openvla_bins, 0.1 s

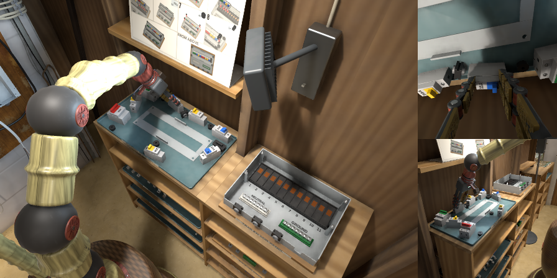R -150 -163 1206, 34 29 89, -70 -55 45, 43. Base. Camera 919, -1 -61 -79

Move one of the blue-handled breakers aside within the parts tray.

124 129 121 128 128 128 64 128 128 128
